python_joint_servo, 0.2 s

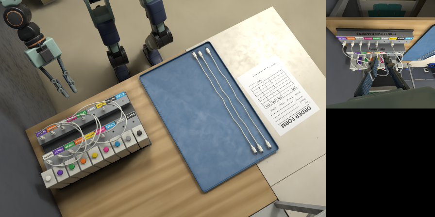R joints 112 58 52 119 21 12 -118, 378 -368 182, 72 7 -69, -24 96 -15, 21. Torso joints 391. Base. Camera 827 -225 1160, -23 12 -96, 45 89 0
arm.servo_j([1.955, 1.015, 0.903, 2.074, 0.360, 0.218, -2.053])
arm.gripper.move(0.021)
torso.move(0.391)
base.move(0.000, 0.000, 0.000)

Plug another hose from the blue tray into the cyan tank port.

arm.servo_j([1.902, 0.899, 0.892, 2.122, 0.316, 0.288, -2.039])
